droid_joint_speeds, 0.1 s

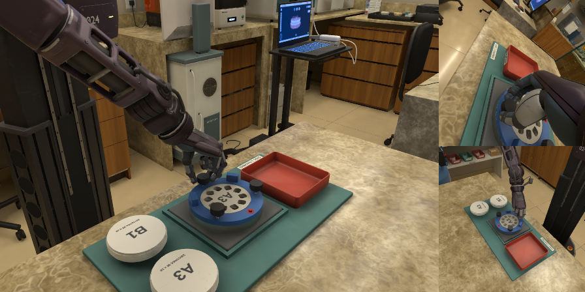R joints 97 49 -141 110 30 -15 60, 445 -154 67, -1 -1 -100, 69 73 -1, 21, tips 14 23 105, 21 54 105, 5 57 106, -8 34 48, -18 34 44. Torso joints 780. Base. Camera 699 -678 427, -34 82 -45, 92 39 0

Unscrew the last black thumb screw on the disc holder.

[0.00, 0.00, 0.01, 0.01, 0.00, -0.02, 0.00, 0.59, -0.002, -0.023, 0.000, -0.003, 0.032, 0.000, 0.002, 0.014, 0.000, 0.001, 0.001, 0.018, 0.004, -0.005, 0.009, 0.000, 0.000, 0.000, 0.00]
